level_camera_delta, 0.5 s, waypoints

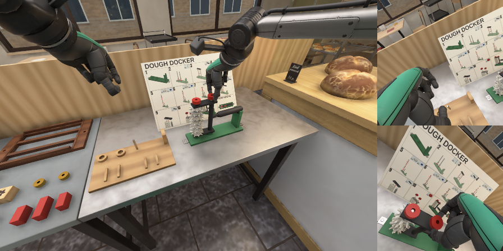R 75 225 434, -1 100 0, -26 0 97, 15, tips 16 27 124, 15 69 125, 7 44 69, -10 42 62, -21 41 57. L -177 137 317, 25 97 9, 35 0 -94, 25, tips 16 -19 106, 16 -75 108, 7 -44 74, -10 -40 66, -21 -40 59. Base. Head 10 24. Camera 418, -3 64 77, 100 5 0

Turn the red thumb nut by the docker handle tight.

R500500500500500500494t481504500i517495500m500500500r500500500l500500500 L500500500t500500500m500500500r500500500l499500499 B500500500 E499500
